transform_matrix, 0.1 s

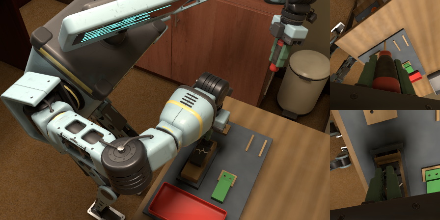R 456 -23 939, 0 1 -100, 100 -1 0, 7. L 563 229 1088, 0 -34 -94, 69 -68 24, 29. Base. Camera 652 -632 1821, -31 56 -77, 88 48 0
right matrix: 0.007 1.000 0.003 0.456 1.000 -0.007 0.010 -0.023 0.010 0.003 -1.000 0.939; gripper: 0.007
left matrix: 0.720 0.694 -0.005 0.563 0.652 -0.678 -0.338 0.229 -0.238 0.240 -0.941 1.088; gripper: 0.029
base: 0.000 0.000 0.000

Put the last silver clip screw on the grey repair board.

right matrix: 0.006 1.000 0.002 0.455 1.000 -0.006 0.011 0.002 0.011 0.002 -1.000 0.941; gripper: 0.000
left gripper: 0.000
